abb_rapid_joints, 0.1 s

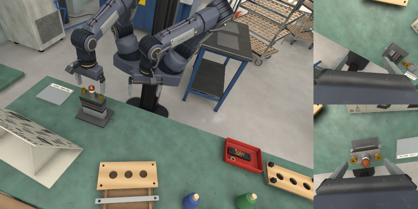R joints -49 53 -62 83 28 68 173, 524 -132 1004, 0 0 -100, -6 -100 0, 110. L joints -2 34 25 89 -34 72 -114, 482 105 1031, 0 0 -100, 45 -89 0, 110. Torso joints 535. Base. Camera 1032 253 1576, -68 -10 -73, -30 94 16
T_ROB_R: MoveAbsJ [-49.1,53.4,-62.4,82.8,27.6,67.8,172.7], vmax, fine, tool0;
T_ROB_R: g_MoveTo 109.7;
T_ROB_L: MoveAbsJ [-2.1,33.8,25.3,89.3,-33.7,72.0,-114.5], vmax, fine, tool0;
T_ROB_L: g_MoveTo 109.5;
Set_torso [534.7];
Set_base [0.0,0.0,0.0];

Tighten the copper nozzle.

T_ROB_R: MoveAbsJ [-50.7,53.0,-65.5,81.3,28.3,71.2,171.7], vmax, fine, tool0;
T_ROB_L: MoveAbsJ [-2.1,33.9,25.3,89.5,-33.7,71.8,-114.4], vmax, fine, tool0;
Set_torso [535.7];
